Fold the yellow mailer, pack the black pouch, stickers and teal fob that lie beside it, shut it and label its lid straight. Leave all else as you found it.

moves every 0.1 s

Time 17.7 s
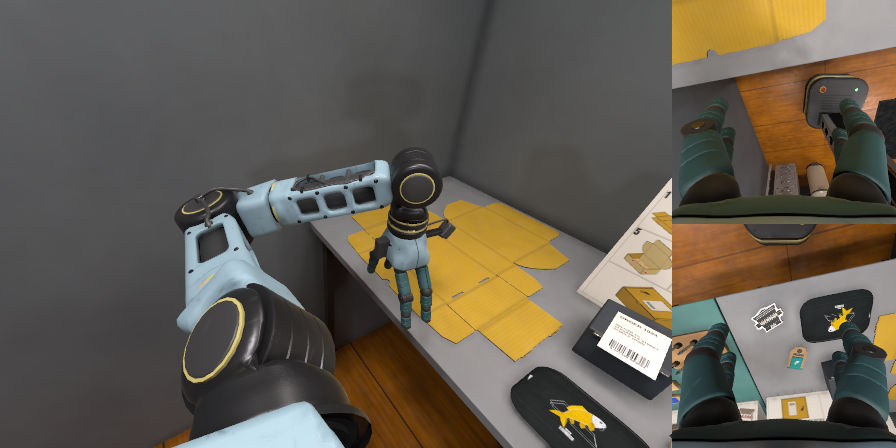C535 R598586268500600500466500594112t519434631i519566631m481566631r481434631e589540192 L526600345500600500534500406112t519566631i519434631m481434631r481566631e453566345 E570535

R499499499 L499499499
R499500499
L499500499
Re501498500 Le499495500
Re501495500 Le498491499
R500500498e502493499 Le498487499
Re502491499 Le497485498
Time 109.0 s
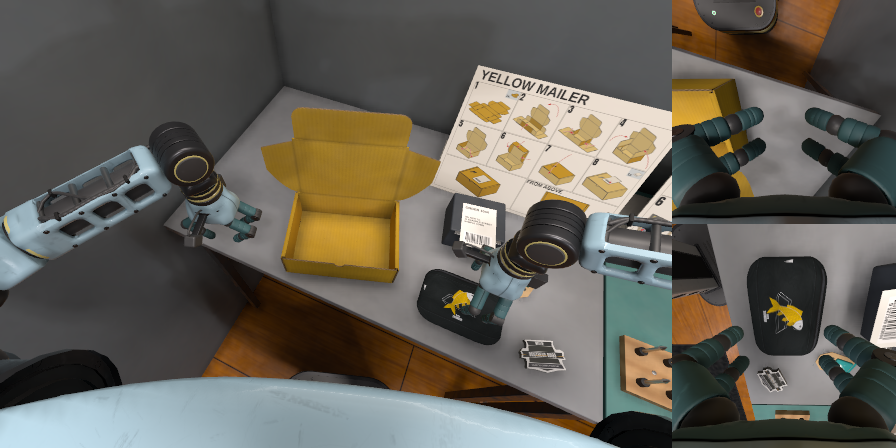C559 R568639297499600498541502591098t519443625i519558625m481558625r481442625e623550257 L446631325500600500401500512036t519526610i519474610m481474611r481526611e389579274 E506559

Rt500463488r500464488
Rr500483490
Rt500495496
hold
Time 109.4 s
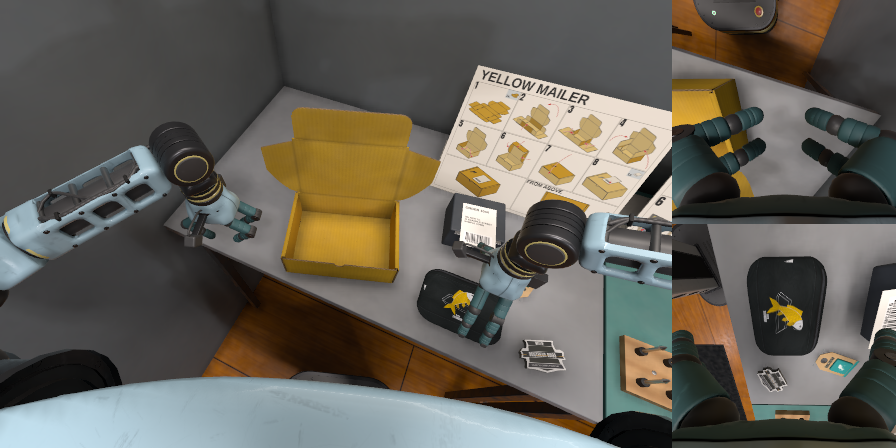C559 R568639297499600498541502591112t519407614i519593614m481594614r481407614e623550257 L446631325500600500401500512036t519526610i519474610m481474611r481526611e389579274 E506559

R500503499t500512507i500489507m500489507r500511507
R500513499t500514509i500487509m500487509r500513509
R500525499i500489507
R499538499i500495503m500495503r500505503
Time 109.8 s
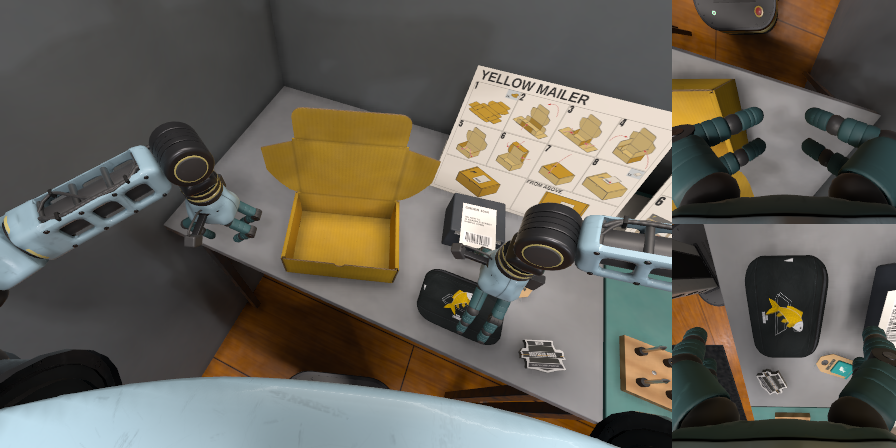C559 R568642297499600498541502591112t519418621i519583621m481583621r481417621e623551258 L446631325500600500401500512036t519526610i519474610m481474611r481526611e389579274 E506559

R499545499i500499500r500501500e492519515
R499546499t500507504i500492505m500491505r500509505
R500541499t500502501i500499500m500499500r500501500
R500533499t500499500
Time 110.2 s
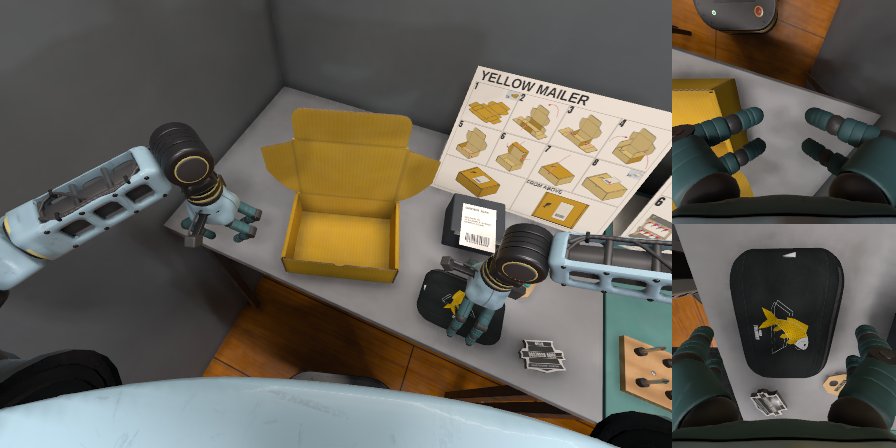C559 R568656297499600498541503591112t519423624i519578624m481578624r481422624e620557262 L446631325500600500401500512036t519526610i519474610m481474611r481526611e389580274 E506559

R500524498t500497498
R500514498m500501499
hold
R500502499
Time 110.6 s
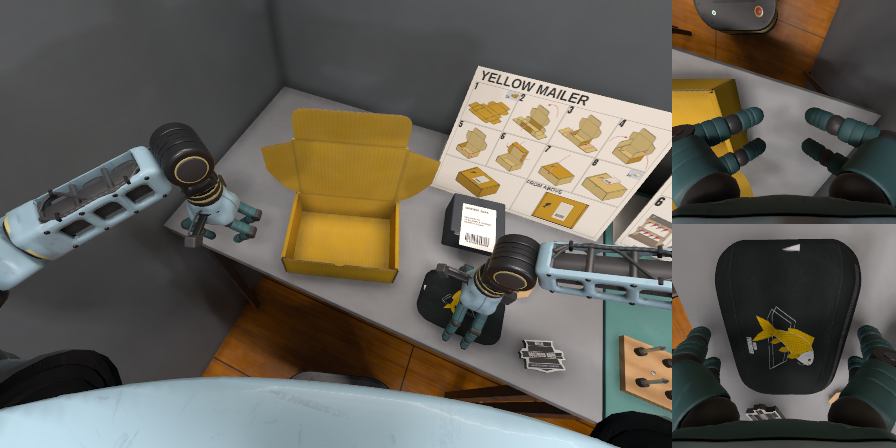C559 R568662297499600498541502591112t519420622i519580622m481580622r481420622e619560264 L446631325500600500401500512036t519526610i519474610m481474611r481526611e389580274 E506559

hold
hold
Rt500503502i500497502m500497502r500503502
Rt500511508i500489508m500489508r500511508
hold
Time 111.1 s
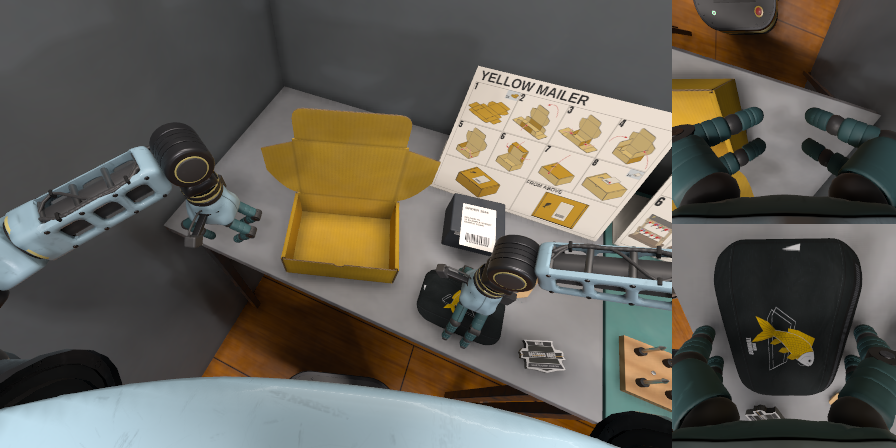C559 R568662297499600498541502591112t519423625i519577624m481577624r481422624e619560264 L446631325500600500401500512036t519526610i519474610m481474611r481526611e389580274 E506559

Rt500511507i500489507m500489507r500511507
Rt500514503i500487504m500487504r500513504
Rt500515501i500486502m500486502r500514502
Rt500512500
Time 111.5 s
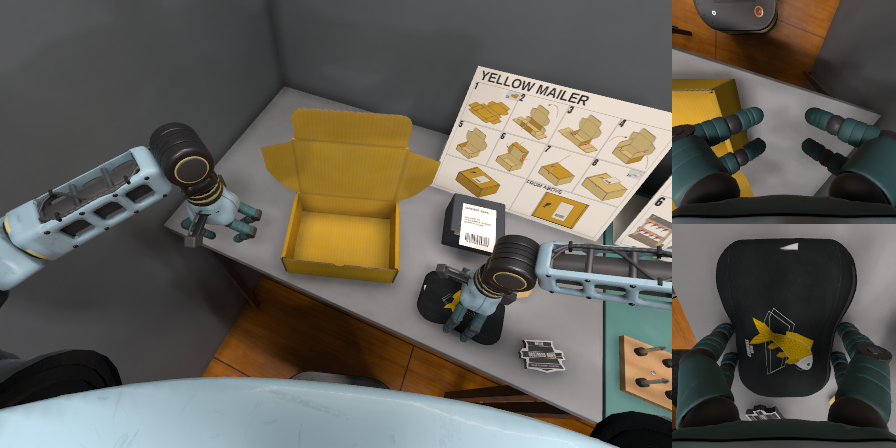C559 R568662297499600498541502591104t519442631i519562631m481562631r481439631e619560264 L446631325500600500401500512036t519526610i519474610m481474611r481526611e389580274 E506559

Rt500501500i500495501m500495501r500505501
Rt500505501i500490502m500490502r500509502
Rt500509501i500485502m500486502r500514502
Rt500510501i500486502m500486502
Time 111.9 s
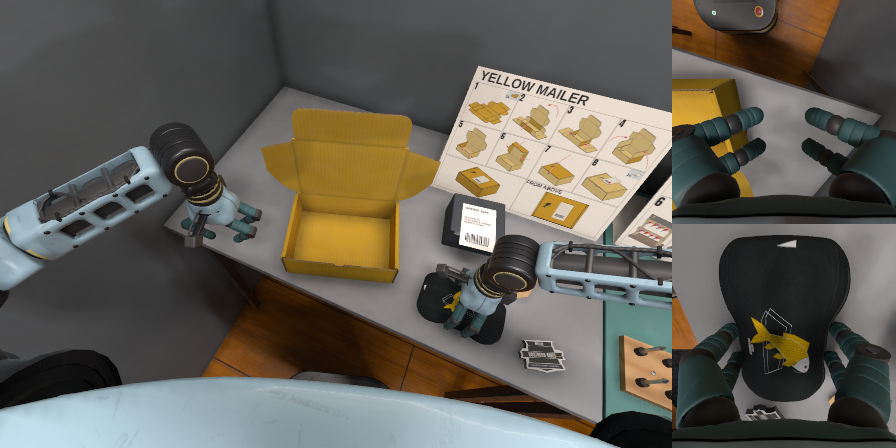C559 R568662297499600498541502591089t519448631i519553632m481554632r481447632e619560264 L446631325500600500401500512036t519526610i519474610m481474611r481526611e389580274 E506559

hold
Rt500506500i500490500m500490500r500509500
R500501499500500500500t500504500i500493500m500493500r500506500
Ri500496500m500495500r500503500
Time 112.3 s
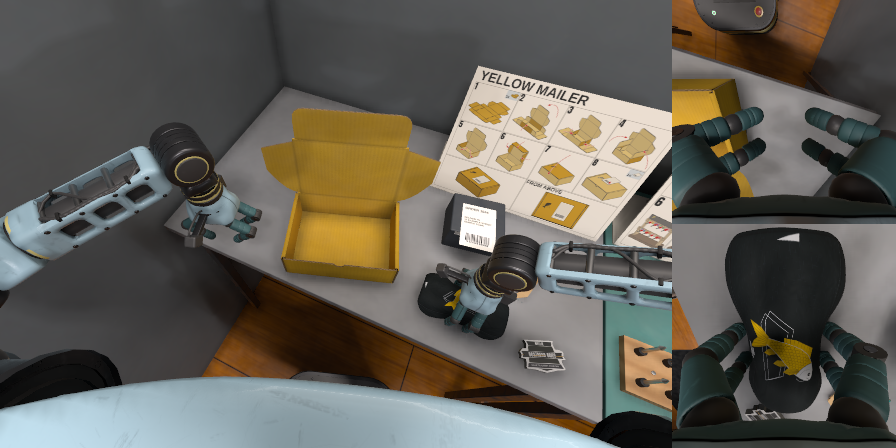C559 R568662297499600499541501591077t519454632i519547632m481547632r481455632e619560264 L446631325500600500401500512036t519526610i519474610m481474611r481526611e389580274 E506559

Rt500502500i500497500m500497500
R500501498i500498499m500498499r500500499
Rt500500499i500499499m500499499r500499499
hold
Rt500501500
Rm500498500r500501500
R500499499
R500489499
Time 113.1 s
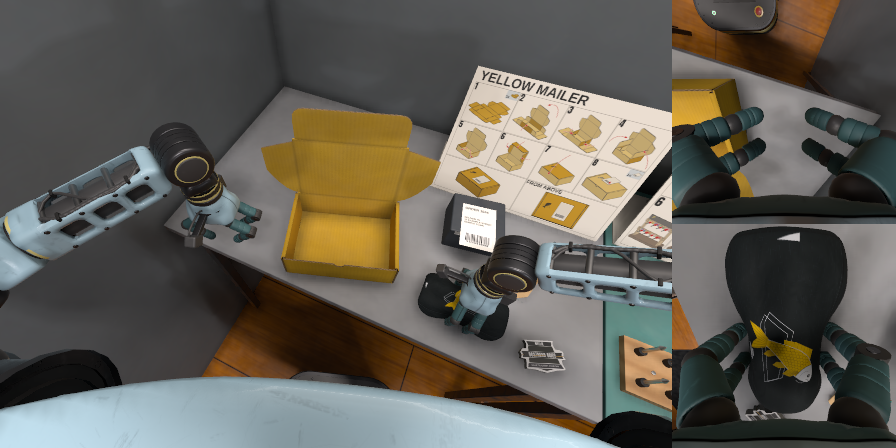C559 R568662297499600499541502591076t519455631i519547631m481547631r481453631e619560264 L446631325500600500401500512036t519526610i519474610m481474611r481526611e389580274 E506559

R500476499m500499500
R500457500
R499443500r500501500
R497436508500497500500e508476488
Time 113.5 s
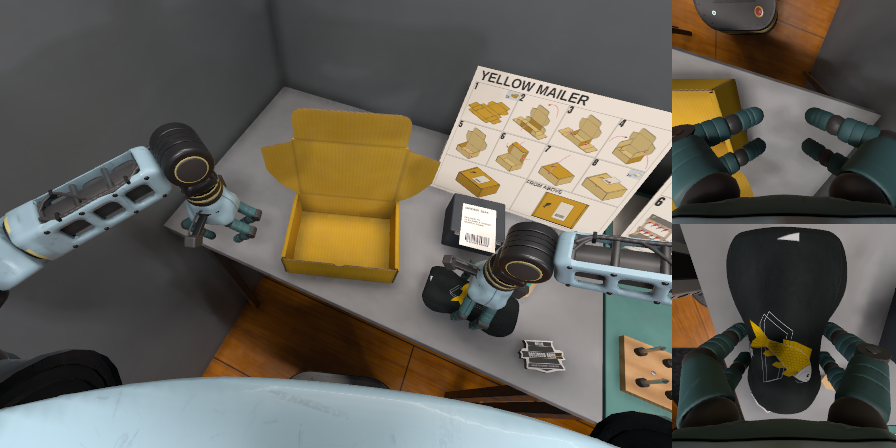C559 R568650297499600499541501591076t519455631i519547631m481547631r481453631e621556260 L446631325500600500401500512036t519526610i519474610m481474611r481526611e389580274 E506559

R494436519500494500500
R489450537500489500500
R484467552499485500500
R473483559499483500500
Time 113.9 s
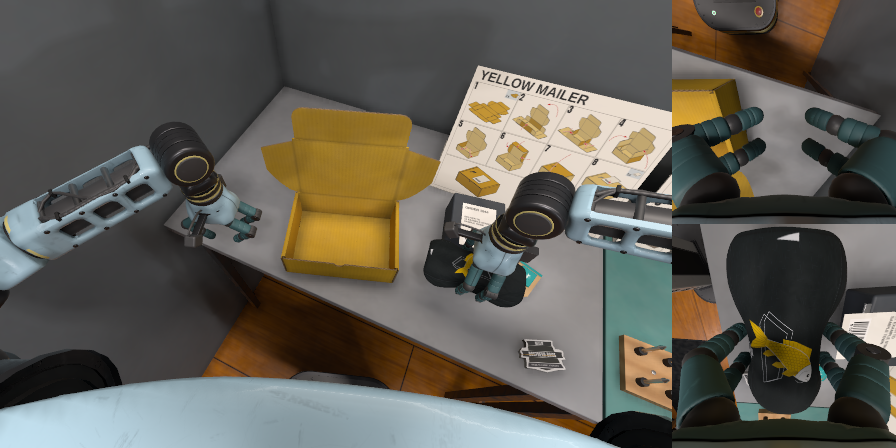C559 R566636306499600499533501594076t519455631i519547631m481547631r481453631e621550263 L446631325500600500401499512036t519526610i519474610m481474611r481526611e389580274 E506559

R462492558500484500500
R448497548501487500500e458501556
R438499536501491500500e453503553
R430501525501494500500e449505549
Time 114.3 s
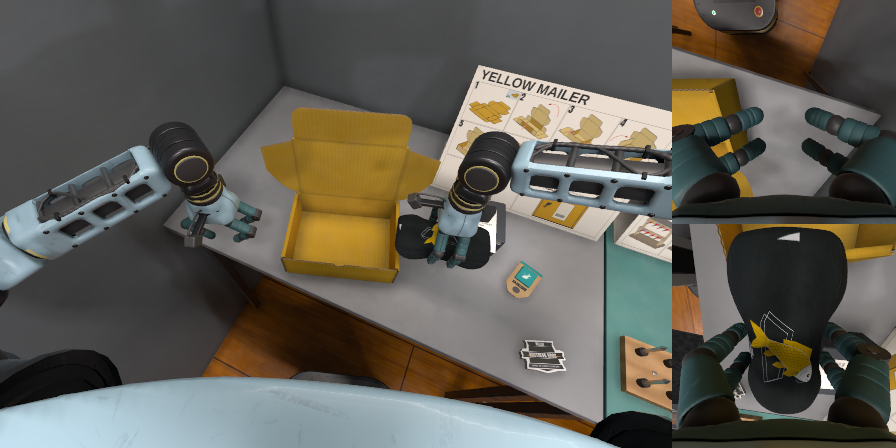C559 R550634323500600498518502598076t519455631i519547631m481547631r481453631e609550279 L446631325499600500401499512036t519526610i519474610m481474611r481526611e389579274 E506559

R427502519501496500500e446507544
R425502516501497501500e442508540
R425502515501497501500
R425502514501497501500
